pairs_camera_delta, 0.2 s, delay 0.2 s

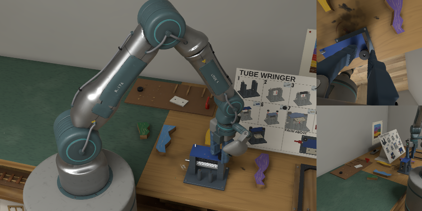R 227 182 1565, 3 79 62, 60 48 -64, 33. Base. Camera 1238, -3 -79 -62

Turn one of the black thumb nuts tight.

position x=+7 y=-7 z=+9 rotation rx=-1.4 ry=-42.0 rz=-33.0 | base forward=+0 left=+0 turn_left=+0.0
